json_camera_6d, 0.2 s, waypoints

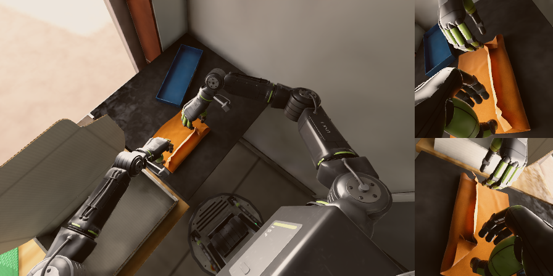R -44 -61 839, 4 41 91, -85 49 -19, 34, tips 15 22 124, 21 72 125, 4 72 125, -12 72 121, -28 74 109. L -164 72 788, 5 40 91, -40 85 -35, 35, tips 15 -22 124, 21 -72 125, 4 -72 125, -12 -72 122, -27 -74 110. Base. Camera 835, 5 -33 -94
{"right": {"position": [-0.044, -0.061, 0.839], "rotation": [0.527, 0.768, -0.365, -0.849, 0.495, -0.185], "gripper": 0.034, "thumb": [0.015, 0.022, 0.124], "index": [0.021, 0.072, 0.125], "middle": [0.004, 0.072, 0.125], "ring": [-0.012, 0.072, 0.121], "little": [-0.028, 0.074, 0.109]}, "left": {"position": [-0.164, 0.072, 0.788], "rotation": [0.914, 0.353, -0.202, -0.404, 0.845, -0.350], "gripper": 0.035, "thumb": [0.015, -0.022, 0.124], "index": [0.021, -0.072, 0.125], "middle": [0.004, -0.072, 0.125], "ring": [-0.012, -0.072, 0.122], "little": [-0.027, -0.074, 0.110]}, "base": [0.000, 0.000, 0.000]}

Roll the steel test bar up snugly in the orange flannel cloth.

{"right": {"position": [-0.043, -0.063, 0.838], "rotation": [0.518, 0.779, -0.352, -0.855, 0.483, -0.189], "gripper": 0.036, "thumb": [0.015, 0.021, 0.124], "index": [0.021, 0.072, 0.125], "middle": [0.004, 0.072, 0.125], "ring": [-0.012, 0.073, 0.121], "little": [-0.028, 0.075, 0.109]}, "left": {"position": [-0.164, 0.072, 0.785], "rotation": [0.921, 0.343, -0.187, -0.388, 0.852, -0.351], "gripper": 0.036, "thumb": [0.015, -0.021, 0.124], "index": [0.021, -0.072, 0.125], "middle": [0.004, -0.073, 0.125], "ring": [-0.012, -0.073, 0.122], "little": [-0.027, -0.074, 0.109]}, "base": [0.000, 0.000, 0.000]}
